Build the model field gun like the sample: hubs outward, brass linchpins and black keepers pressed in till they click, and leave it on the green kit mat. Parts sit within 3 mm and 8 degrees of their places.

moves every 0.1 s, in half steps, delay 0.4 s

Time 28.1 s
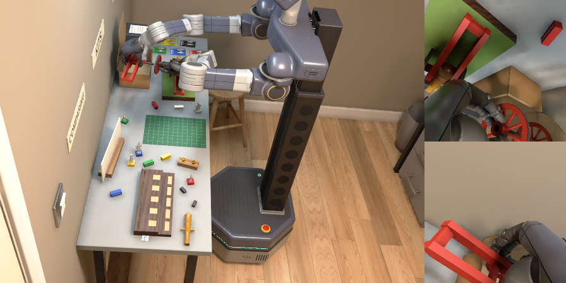C543 R443781658506595531402499521042t515518624i523575626m506575625r490543556l478542551e503754702 L472788668402503521487414450012t514468624i523441625m506441625r490457556l478458551e505733577

R503496501 L503500501
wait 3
L490498503
Rt499518496i500491498 L478498505499500503500
L476498503
L480500504
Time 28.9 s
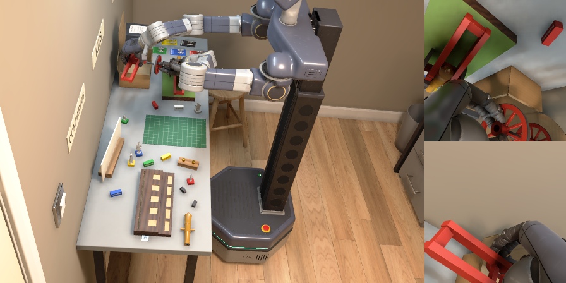C543 R443781658506595531402499521042t515518624i523575626m506575625r490543556l478542551e503754703 L472788668402503521487414450012t514468624i523441625m506441625r490457556l478458551e505733577

L488498502
L498498501
hold
Rt502518497 Lt501487497
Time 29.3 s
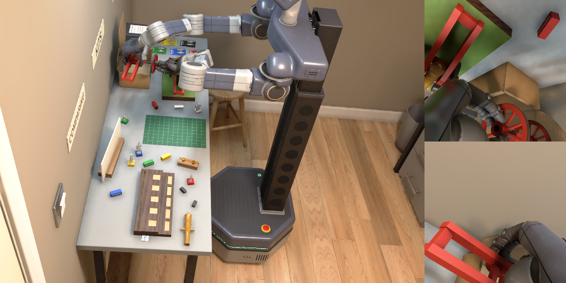C543 R443781658506595531402499521042t514518624i524574625m506575625r490543556l478542551e503754703 L467788669402502521487414451012t514468624i523441625m506441625r490457556l478458551e505733578

L500498500
L488500502
L476500505
L473500506
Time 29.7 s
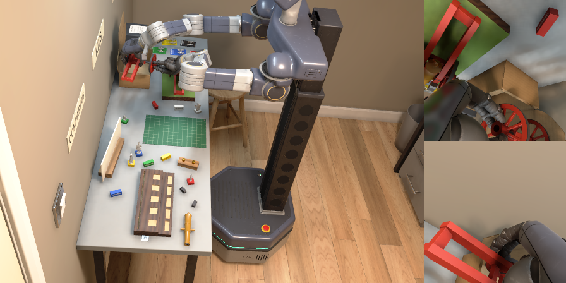C543 R443781658506595531402499521042t514518624i524574625m506575625r490543556l478542551e503754702 L466788669402502521487414451012t514468624i523441625m506441625r490457556l478458551e505733578

L475498506
L486498502
hold
hold
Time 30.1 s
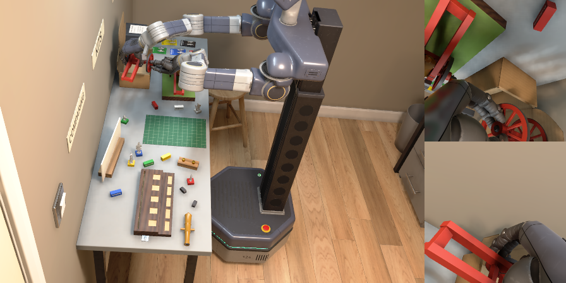C543 R443781658506595531402499521042t515517624i524574625m506575625r490543556l478542551e503754702 L462788670402502521488414450012t515468624i523441625m506441625r490457556l478458551e505733578

Lt501490497i500505498m500505498
L502498499t500497499i500502499m500502499
Lt500501500i500499500m500499500
Lt500502500i499498500m500498500
Lt500503500i499497500m500497500
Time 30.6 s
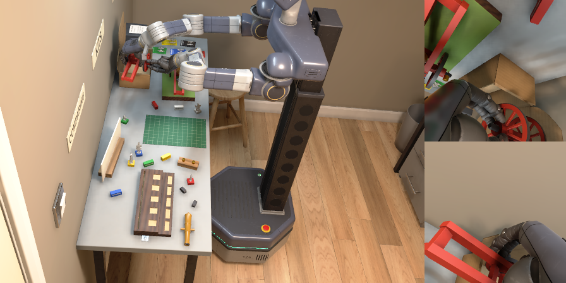C543 R443781658506595531402499521042t515518624i524574625m506575625r490543556l478542551e503754703 L459788670402502521487414451012t515468624i523441625m506441625r490457556l478458551e505733578

L506498498t500504500i500496500m500496500
L522498495t500510500i500489500m500490500r500502504l500502504
Rt502519497 L540498494t500508500m500492500l500501503e501498496
L550500491t501504500i500494500r500502507l501502506e501498496
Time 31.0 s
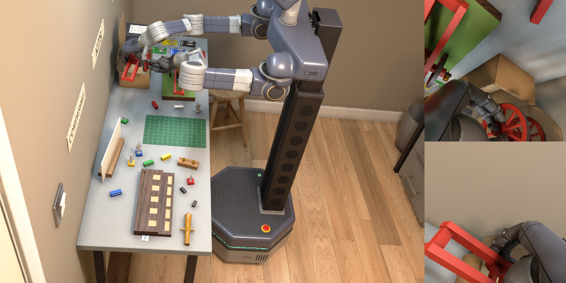C543 R443781658506595531402499521042t515518624i524574625m506575625r490543556l478542551e503754703 L459788670402502521488414451015t515469624i523439625m506439625r490457556l478458551e505733578

L545500490r500500504l501501503e501500496
L526498496r500500504l500500503
L508498500r500500502l500500502
Lr500500502
